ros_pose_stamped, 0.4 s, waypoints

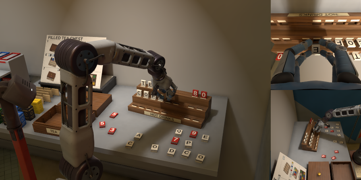R 812 -202 901, 50 -10 -86, 17 99 -2, 16, tips 18 -17 146, 18 16 146, -18 20 147, -18 -21 147. Base. Camera -333 -499 1510, 83 34 -44, 35 -94 -6
pose: {position: {x: 0.8117, y: -0.2016, z: 0.9009}, orientation: {x: 0.079, y: 0.962, z: -0.029, w: 0.261}}
gripper: {position: 0.0164}
thumb: {thumb_x: 0.0184, thumb_y: -0.0166, thumb_z: 0.1458}
index: {index_x: 0.0184, index_y: 0.0158, index_z: 0.1460}
middle: {middle_x: -0.0184, middle_y: 0.0197, middle_z: 0.1469}
ring: {ring_x: -0.0184, ring_y: -0.0207, ring_z: 0.1466}
base: {forward: 0.0000, left: 0.0000, turn_left: 0.000}

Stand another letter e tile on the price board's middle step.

pose: {position: {x: 0.8217, y: -0.2003, z: 0.8874}, orientation: {x: 0.087, y: 0.958, z: -0.024, w: 0.272}}
gripper: {position: 0.0168}
thumb: {thumb_x: 0.0184, thumb_y: -0.0168, thumb_z: 0.1458}
index: {index_x: 0.0184, index_y: 0.0161, index_z: 0.1454}
middle: {middle_x: -0.0184, middle_y: 0.0144, middle_z: 0.1455}
ring: {ring_x: -0.0184, ring_y: -0.0163, ring_z: 0.1457}
base: {forward: 0.0001, left: 0.0002, turn_left: 0.000}
